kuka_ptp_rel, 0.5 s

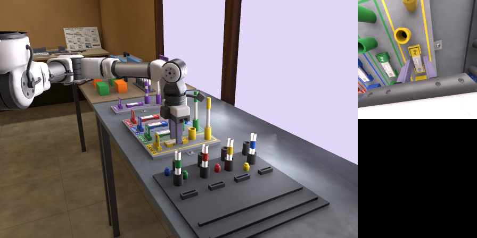R joints -53 84 90 114 95 91 132, 689 -36 837, 1 -1 -100, -23 -97 1, 31. Torso joints 606. Base. Camera 147 -703 1239, 60 72 -36, 77 -64 -1

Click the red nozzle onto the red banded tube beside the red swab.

PTP_REL {A1 10.05, A2 1.39, A3 -3.46, A4 -1.28, A5 -2.68, A6 2.78, A7 -10.93}
GRIP(15.1)
SET_torso({t1 2.7})
